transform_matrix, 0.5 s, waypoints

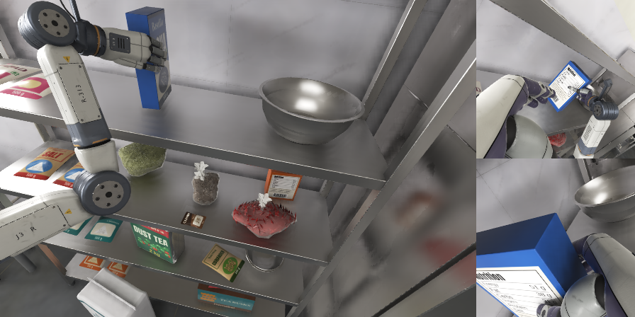R 652 -398 584, 88 13 -46, 17 -98 3, 43, tips 15 19 124, 20 77 125, 4 77 126, -13 77 122, -28 76 109. L 408 66 705, -23 -95 -22, -97 25 -6, 96, tips 15 12 123, 21 -106 124, 4 -106 125, -13 -107 122, -28 -104 102. Camera 63 -736 766, 77 9 -63, 19 -98 10
right matrix: 0.450 0.169 0.877 0.652 0.108 -0.985 0.134 -0.398 0.886 0.035 -0.462 0.584; gripper: 0.043; thumb: 0.015 0.019 0.124; index: 0.020 0.077 0.125; middle: 0.004 0.077 0.126; ring: -0.013 0.077 0.122; little: -0.028 0.076 0.109
left matrix: -0.106 -0.967 -0.232 0.408 -0.197 0.249 -0.948 0.066 0.975 -0.055 -0.217 0.705; gripper: 0.096; thumb: 0.015 0.012 0.123; index: 0.021 -0.106 0.124; middle: 0.004 -0.106 0.125; ring: -0.013 -0.107 0.122; little: -0.028 -0.104 0.102

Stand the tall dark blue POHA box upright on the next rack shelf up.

right matrix: 0.444 0.190 0.876 0.665 0.123 -0.981 0.150 -0.365 0.887 0.041 -0.459 0.579; gripper: 0.029; thumb: 0.018 0.056 0.111; index: 0.020 0.064 0.122; middle: 0.005 0.061 0.121; ring: -0.012 0.072 0.121; little: -0.027 0.075 0.109
left matrix: -0.107 -0.967 -0.232 0.407 -0.196 0.249 -0.949 0.067 0.975 -0.056 -0.216 0.705
